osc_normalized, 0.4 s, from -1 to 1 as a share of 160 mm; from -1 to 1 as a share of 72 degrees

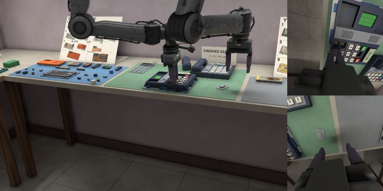R 272 -310 101, 0 0 -100, 0 -100 0, 71. L 220 -44 52, 9 -5 -99, 100 1 9, 13. Base. Camera -986 -480 494, 83 41 -38, 42 -91 -6

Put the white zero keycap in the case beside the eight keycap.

[0.000, 0.000, 0.000, 0.000, 0.000, 0.000, -0.51, 0.013, -0.007, -0.026, 0.048, 0.065, 0.005, 0.81, 0.000, 0.000, 0.000]
